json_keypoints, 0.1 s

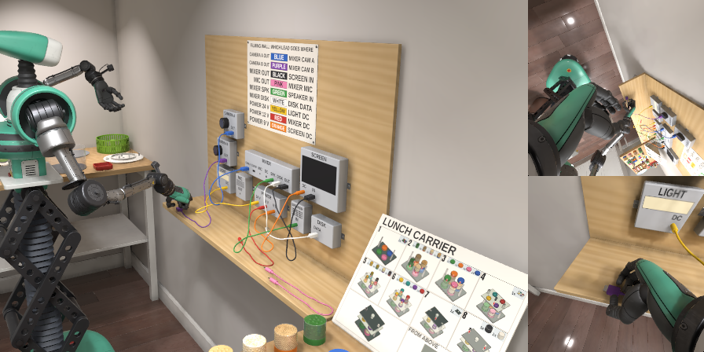R 501 -109 20, 7 51 -86, 99 -12 1, 12, tips 17 28 107, 18 66 107, 7 43 74, -10 40 66, -21 39 59. L 406 253 408, 35 -91 -21, -10 -25 96, 20, tips 15 -29 124, 21 -64 125, 4 -65 125, -12 -65 122, -28 -67 109. Base. Camera -285 -2025 737, 51 82 -28, 85 -53 1
{"right": {"points": [492.1, -170.3, 123.0, 484.9, -107.0, 20.1, 516.2, -110.9, 20.4], "thumb": [17.4, 27.9, 106.6], "index": [17.6, 65.9, 107.4], "middle": [6.6, 43.1, 73.7], "ring": [-9.5, 40.0, 66.1], "little": [-21.2, 39.2, 59.4]}, "left": {"points": [363.9, 362.6, 432.5, 404.4, 248.0, 427.0, 408.3, 258.2, 388.5], "thumb": [14.5, -29.2, 124.0], "index": [21.0, -63.9, 124.9], "middle": [4.1, -64.6, 125.1], "ring": [-12.5, -64.6, 121.7], "little": [-27.7, -67.4, 109.2]}, "base": [0.0, 0.0, 0.000]}

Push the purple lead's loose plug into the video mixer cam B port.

{"right": {"points": [492.8, -171.1, 121.8, 485.4, -107.9, 18.8, 516.8, -111.6, 19.2], "thumb": [17.4, 28.6, 105.8], "index": [17.1, 66.2, 107.9], "middle": [6.6, 43.1, 73.8], "ring": [-9.5, 39.9, 66.0], "little": [-20.7, 39.5, 58.5]}, "left": {"points": [363.8, 362.7, 432.5, 404.3, 248.1, 427.2, 408.1, 258.3, 388.4], "thumb": [14.6, -29.0, 124.0], "index": [21.0, -64.0, 124.9], "little": [-27.6, -67.2, 109.2]}}
